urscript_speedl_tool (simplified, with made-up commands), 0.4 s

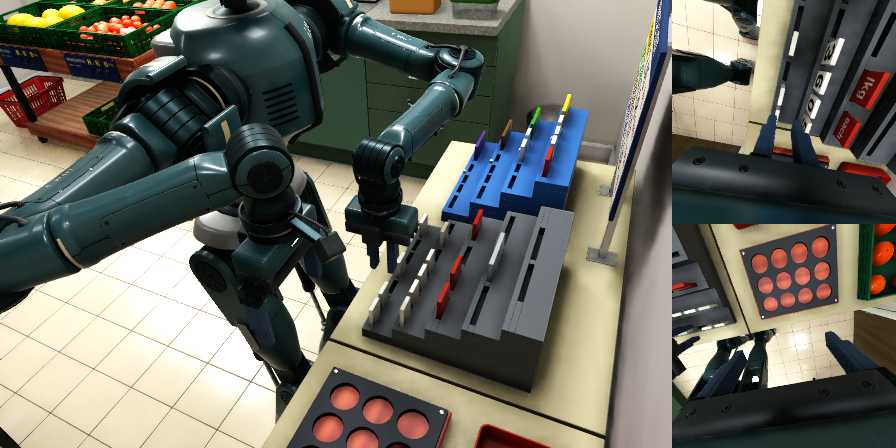R -104 473 437, 0 100 0, -45 0 -89, 110. L 23 612 638, 0 100 0, 89 0 -45, 22. Base. Camera 756, -6 63 78, 100 10 0

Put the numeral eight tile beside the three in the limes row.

right: speedl(in_tool([0.000, 0.000, 0.000, 0.00, 0.00, 0.00]), a=5)
right: rq_move(0)
left: speedl(in_tool([-0.064, -0.022, 0.174, 0.00, 0.00, 0.00]), a=5)
left: rq_move(205)
set_base([0.000, 0.000, 0.000])
